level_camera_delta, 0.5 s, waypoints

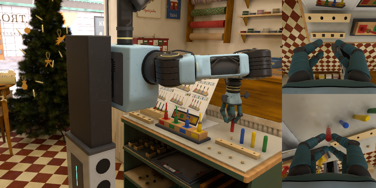R 420 371 1086, 0 100 0, 30 0 -95, 11, tips 19 -14 130, 19 12 131, -19 6 129, -19 -7 129. L 20 286 1378, 0 100 -1, 61 -1 -79, 30, tips 18 23 131, 19 -23 131, -19 -23 131, -19 23 131. Base. Camera 481, 0 23 97, 100 -1 0

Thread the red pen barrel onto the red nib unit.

R482391508500477501489t500507497i500489496m500494498r500505498 L500500500501500501499t500501500i500500500m500500500r500500500 B500500500
